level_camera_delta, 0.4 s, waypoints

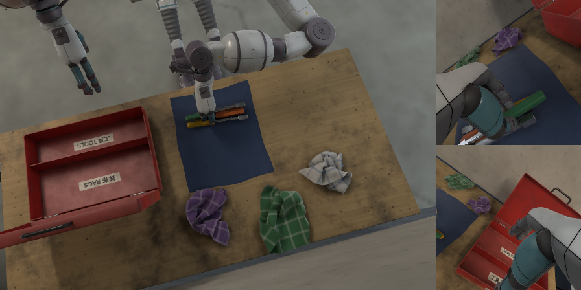R -417 849 507, 0 100 0, 31 0 -95, 119, tips 21 -14 152, 30 130 154, 6 130 155. L -91 1171 491, -1 100 -1, -25 1 97, 14, tips 22 -39 153, 29 -73 154, 6 -73 155. Base. Camera 2020, -3 96 29, 100 4 0

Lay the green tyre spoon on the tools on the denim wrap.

R500500500t500500500 L500505500500500500486t502479493i500514495m500508497 B500500500
